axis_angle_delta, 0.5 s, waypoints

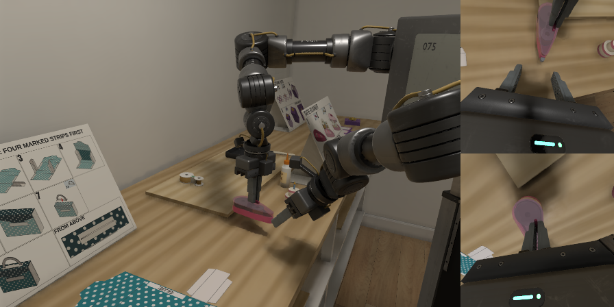R 457 -240 83, 0 0 -100, -90 -43 0, 5. L 423 -115 82, 26 -60 -76, -92 -40 0, 60. Base. Camera 825 586 491, -32 -90 -30, -94 33 4

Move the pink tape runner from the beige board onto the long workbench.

right position: 0.5 1.1 -3.2; rotation: 0.06 -0.21 -0.98 1.5; gripper: 0.0
left position: 0.0 0.0 0.0
base: 0.0 0.0 0.0
